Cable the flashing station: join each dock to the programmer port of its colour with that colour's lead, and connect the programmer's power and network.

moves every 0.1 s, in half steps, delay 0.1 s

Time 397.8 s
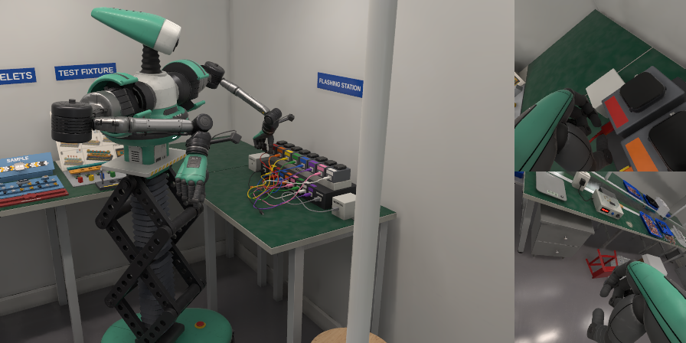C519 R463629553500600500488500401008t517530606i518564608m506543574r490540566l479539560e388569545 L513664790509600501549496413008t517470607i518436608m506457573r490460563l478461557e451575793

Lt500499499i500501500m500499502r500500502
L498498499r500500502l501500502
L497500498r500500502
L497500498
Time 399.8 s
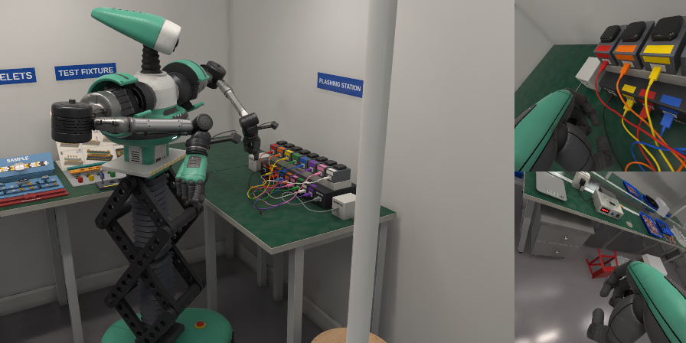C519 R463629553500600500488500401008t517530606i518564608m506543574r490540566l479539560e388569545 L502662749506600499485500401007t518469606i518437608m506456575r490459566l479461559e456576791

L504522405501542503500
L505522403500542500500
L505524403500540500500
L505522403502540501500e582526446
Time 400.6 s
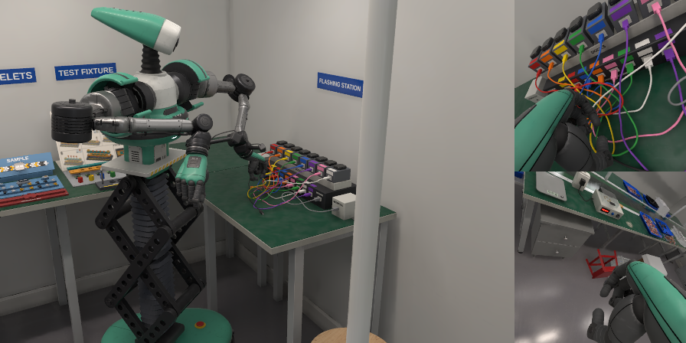C519 R463629553500600500488500401008t517530606i518564608m506543574r490540566l479539560e388569545 L503670712503600499436501424007t518469606i518437608m506456575r490459566l479461559e487588770

L503524407502540501500
L503528418500542500500
L503534433499542502500
L502540453501538503500
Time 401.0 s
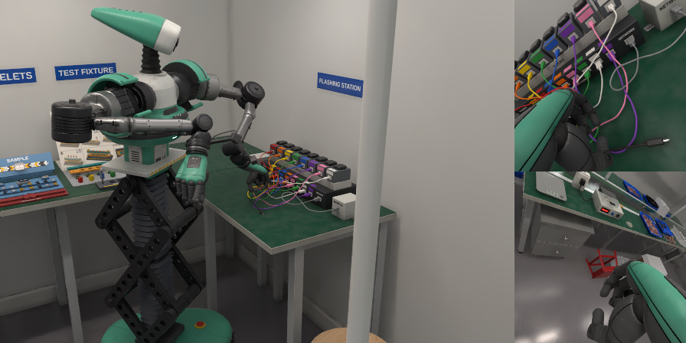C519 R463629553500600500488500401008t517530606i518564608m506543574r490540566l479539560e389569545 L504677694502600499414501448007t518469606i518437608m506456575r490459566l479461559e495593757

L501540472501534503500
L500536488500526500500
L500526496498520499500
L500516500500512500500
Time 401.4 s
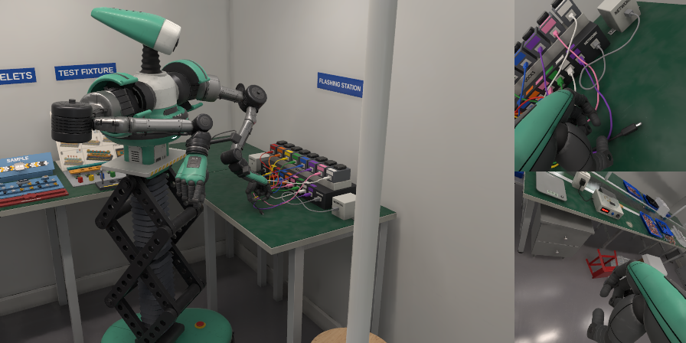C519 R463629553500600500488500401008t517530606i518564608m506543574r490540566l479539560e388569545 L504684691502600500407501463007t518469606i518437608m506456575r490459566l479461559e496595754

hold
hold
hold
L500510496497502501500
L504520491
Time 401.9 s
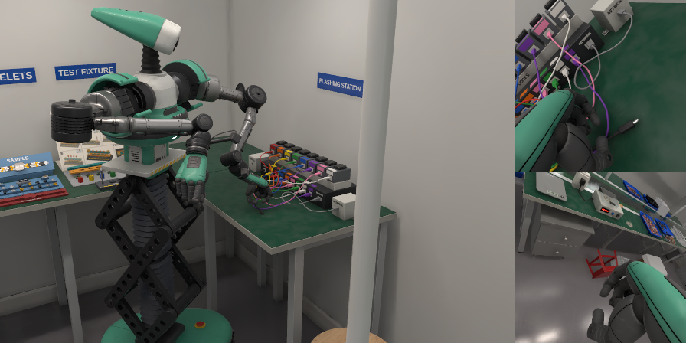C519 R463629553500600500488500401008t517530606i518564608m506543574r490540566l479539560e388569545 L504685691501600500406501465007t518469606i518437608m506456575r490459566l479461559e496595755

L503530488500504500500
L505532489500504500500
L502528494
L499520497
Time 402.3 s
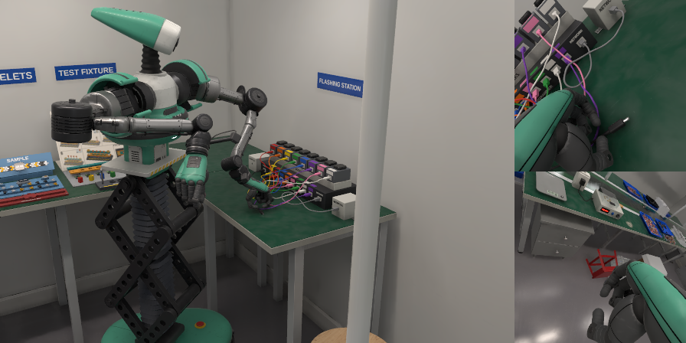C519 R463629553500600500488500401008t517530606i518564608m506543574r490540566l479539560e388569545 L504691689501600499405500468007t518469606i518437608m506456575r490459566l479461559e496598751

hold
Li500500501
L500504500t500499500i500501500m500500499
Lt500497499i500503499m500500497r500500498l500500498
Lt501493497i501507497r500500497
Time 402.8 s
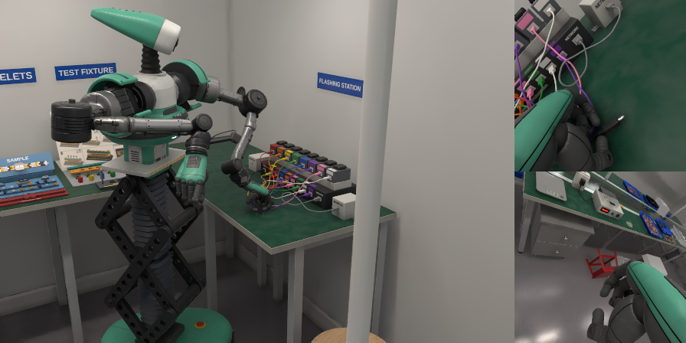C519 R463629553500600500488500401008t517530606i518564608m506543574r490540566l479539560e388569545 L504692689501600499405501468006t517468606i518437607m506456574r490459566l479461559e496599751

Lt502486494i503513494m500500497l500500497
Lt502481489i504519489m500500497r500500497
Lt502483490i503517490m500500497r500500497l501499498
Li503516491m500500497l501499498
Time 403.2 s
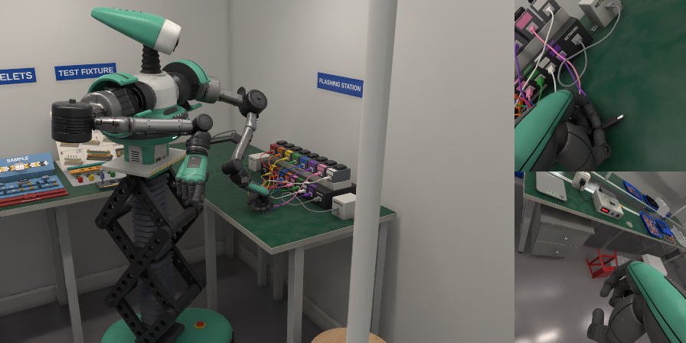C519 R463629553500600500488500401008t517530606i518564608m506543574r490540566l479539560e388569545 L505693689501600499405501468000t519459603i520444604m506456570r490460562l479461556e496599751

Lt502485490m500500497r500500497l501499498
Lt502484489i503517490m500500497l500500498
Lt502484490i503517491m500500497r500499497l500500498
Lt502486492i503515492m500500497l500499498
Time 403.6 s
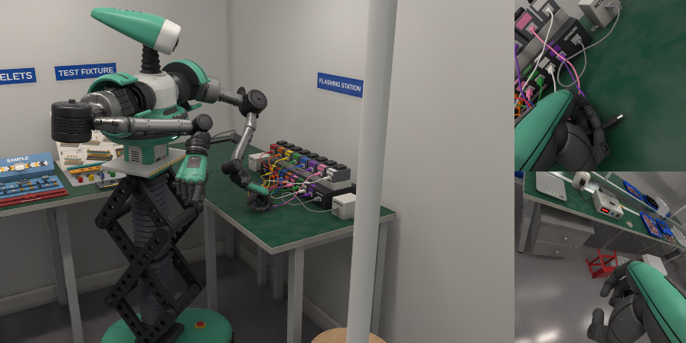C519 R463629553500600500488500401008t517530606i518564608m506543574r490540566l479539560e388569545 L504692689501600499405501468000t518458604i519445605m507456566r490459559l479460553e496599751

Lt501488494i502513494m500499498
L499498502t501491495i502511495m500499500r500499500l500499500
L499490502t501493497i501508497m500500502r500499501l500500501
L499474502500494500500t500496498i501506498m500501503r500500502l500501502
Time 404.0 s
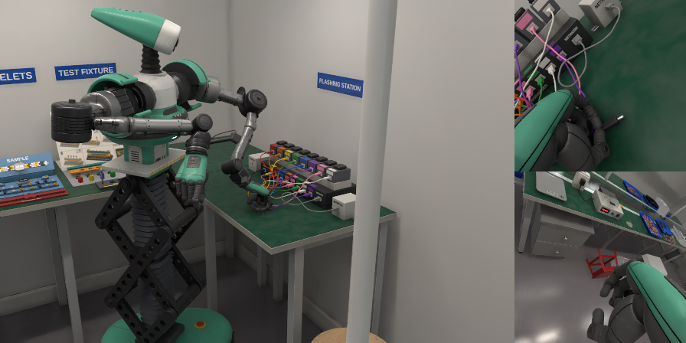C519 R463629553500600500488500401008t517530606i518564608m506543574r490540566l479539560e388569545 L504692689501600499405500468000t518459605i519445607m507455565r490458558l478459552e496598751

L499454502500488500500t500498499i500503499m500501503r500501503l500501502
L491442511500478500500m500500504l501501503
L478440524500470500500r500500503e499480516
L461448542499464497500m500500503
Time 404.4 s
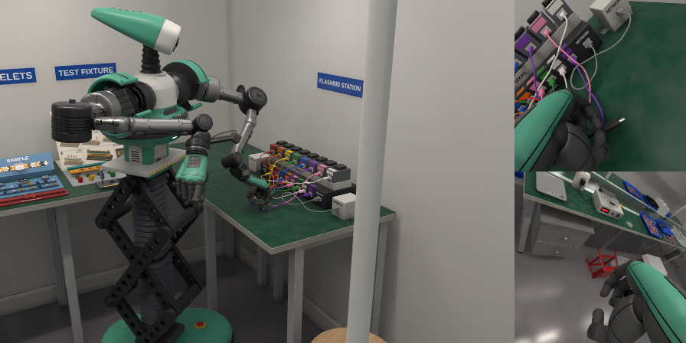C519 R463629553500600500488500401008t517530606i518564608m506543574r490540566l479539560e388569545 L503683690501600499410500457000t518460606i519445607m507456568r490459561l479460555e496595754

L449462560501460498500
L441474574501458498500
L444482580501458498500
L458486580499458497500
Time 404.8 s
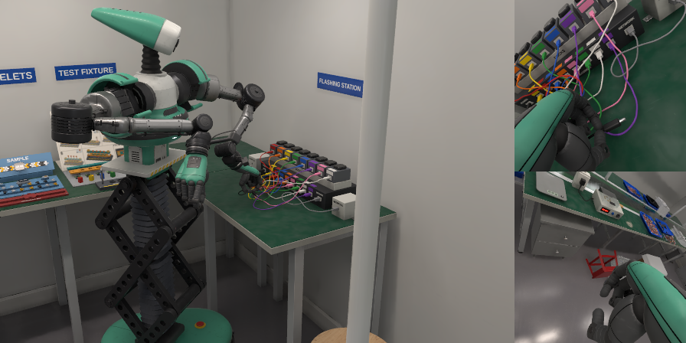C519 R463629553500600500488500401008t517530606i518564608m506543574r490540566l479539560e388570545 L493675703503600499425501434000t518460606i519445607m507457570r491459562l479460556e491594763

L476486577500458500500
L495486578500460500500
L509486582500460500500
L514486592500460500500
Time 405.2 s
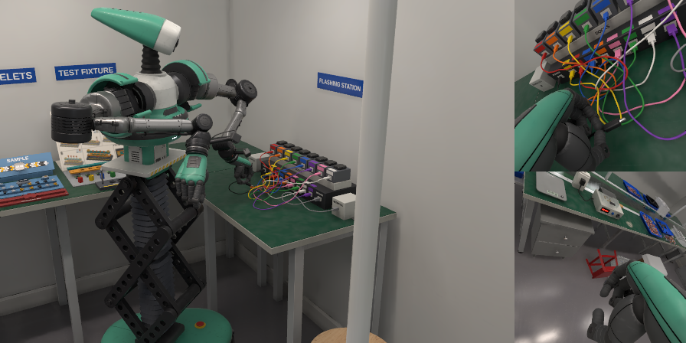C519 R463629553500600500488500401008t517530606i518564608m506543574r490540566l479539560e388570545 L490672721504600499450501414000t518460606i519445607m507457570r491459562l479460556e482589775

L512486603501460498500
L507488611501464498500
L497488615499466497500
L485488616499466497500
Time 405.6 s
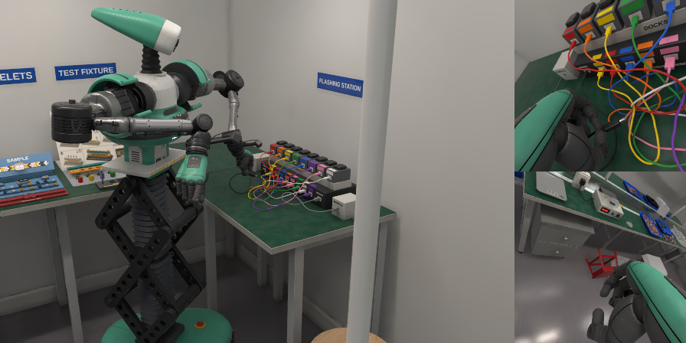C519 R463629553500600500488500401008t517530606i518564608m506543574r490540566l479539560e388570545 L492670740505600499471501404000t518460606i519445607m507457570r491459562l479460556e463579788

L474488614501466498500
L463488609500466500500e392454523
L456488605500464500500e389458517
L452488597499462497500e397466505
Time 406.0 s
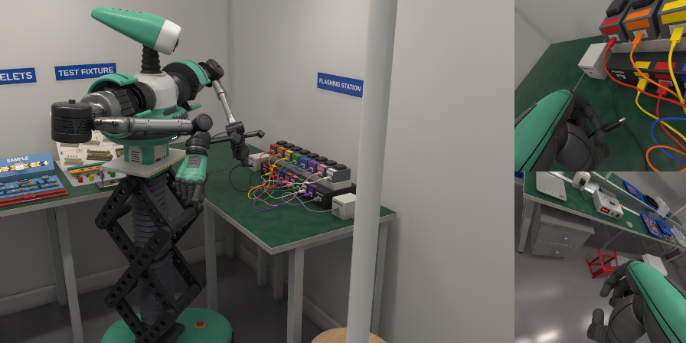C519 R463629553500600500488500401008t517530606i518564608m506543574r490540566l479539560e388570545 L486668763505600500495500400000t518460606i519445607m507457570r491459562l479460556e441570794

L451490590501462498500
L459498586501460498500
L472508584500460500500
L488524585500460500500e481504500
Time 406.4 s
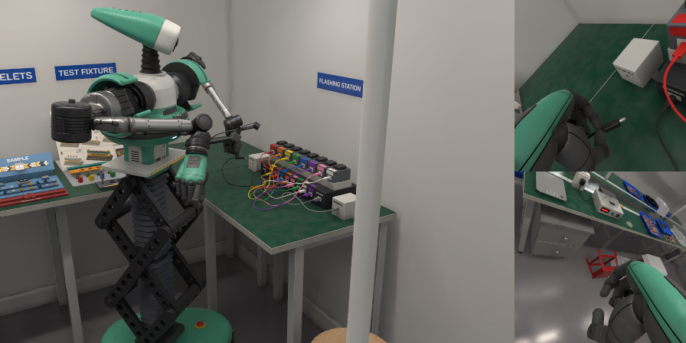C519 R463629553500600500488500401008t517530606i518564608m506543574r490540566l479539560e388569545 L477667782507600501523500403000t518460606i519445607m507457570r491459562l479460556e427564794

L500536585500460500500
L508548576499466497500t501496498i501505498
L515552562499474497500t501495498
L518550542500484500500t501494497i501506497m500500499
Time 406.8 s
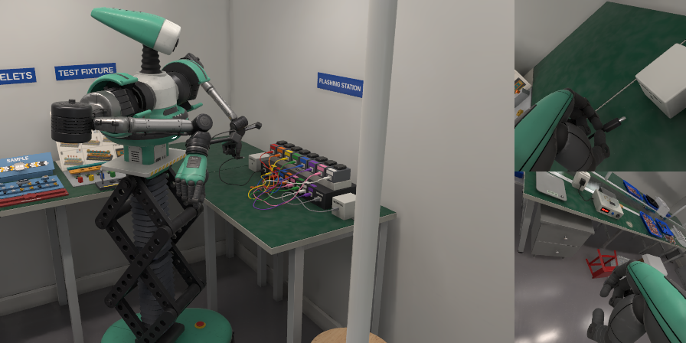C519 R463629553500600500488500401008t517530606i518564608m506543574r490540566l479539560e388569545 L478675798507600502547499412000t518460606i519445608m507457570r491459562l479460556e430568794

L519544526r499500499
L515532514502498501500t501493496i502507496e531522501
L510520507t501492496i502508496e519514500
L505508503i502508495m500500499l500500499
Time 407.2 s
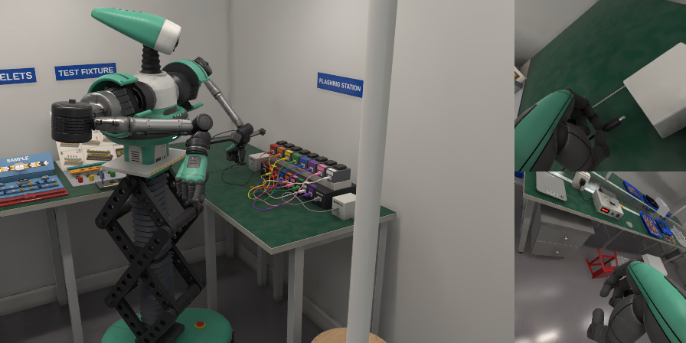C519 R463629553500600500488500401008t517530606i518564608m506543574r490540566l479539560e388569545 L481683803506600503551499414000t518460606i520445608m507457570r490459562l479460556e437572795

L502502501t501491495i501509495r500500499
Lt501490494i500510494
L500500500t501489494m500500498r500499498l500499499
Li497510494m500500497r500499497l500499498
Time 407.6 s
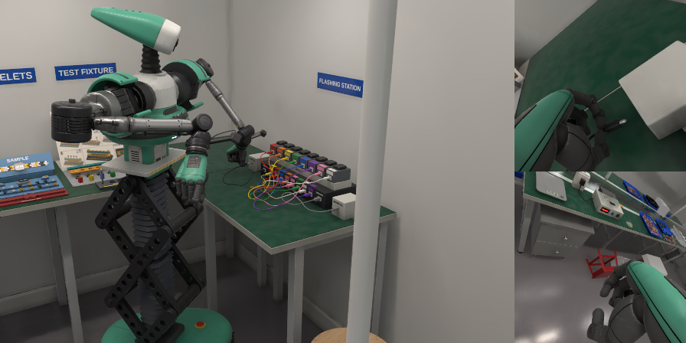C519 R463629553500600500488500401008t517530606i518564608m506543574r490540566l479539560e388569545 L482684804506600503551499414000t517460606i524447608m507457569r490459561l479460555e438572795

Lt502488493m500500497
Lm500500497r500499497l500499498
Lm500499498l500499498
hold
